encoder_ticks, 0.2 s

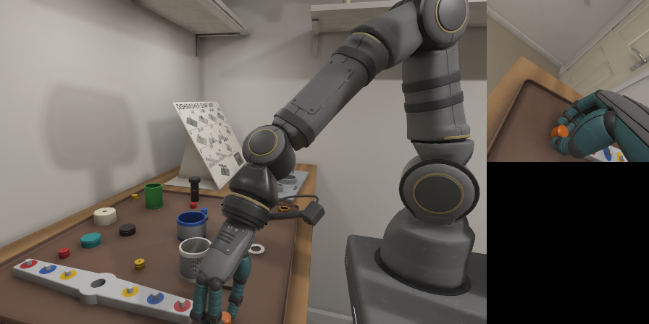R joints 16 7 47 130 50 23 -81, 352 251 21, 0 0 -100, 38 92 0, 14, tips 13 25 105, 20 52 105, 5 52 105. Torso joints 475. Base. Camera 260 514 283, 26 -94 -23, -96 -27 3
2235,2132,2582,3524,2612,2304,1122,14,13,25,105,20,52,105,5,52,105,475,0,0,2048

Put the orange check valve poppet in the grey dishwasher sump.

2235,2132,2581,3523,2610,2305,1123,0,13,29,105,20,48,105,5,49,105,475,0,0,2048
